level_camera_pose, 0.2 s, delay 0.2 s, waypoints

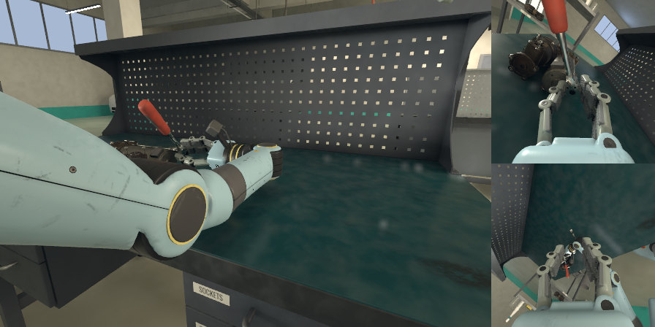R 291 -157 452, -24 87 43, 20 47 -86, 34. L -160 143 624, -90 1 43, 36 -55 75, 26. Head 26 16. Camera 214, 0 27 96, 100 0 0
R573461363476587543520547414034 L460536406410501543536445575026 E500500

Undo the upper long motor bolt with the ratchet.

R573461363475587542519547414034 L460535406410500543542530586017
